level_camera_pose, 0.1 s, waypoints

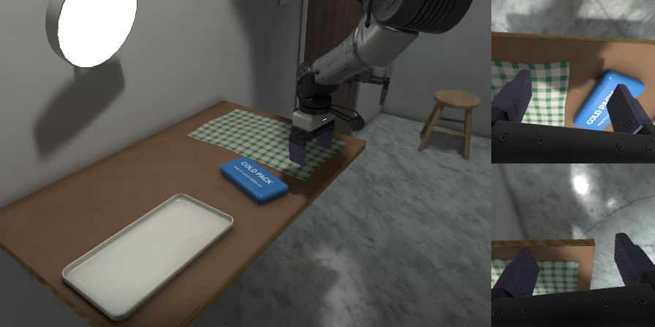R 357 439 1117, 0 100 0, 89 0 -45, 94. L 152 450 807, 0 100 0, -70 0 -72, 94. Base. Camera 1308, 0 52 86, 100 0 0
R589610529500600500589500455094 L538613452500600500430500428094 B500500500

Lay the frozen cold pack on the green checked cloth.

B549558401
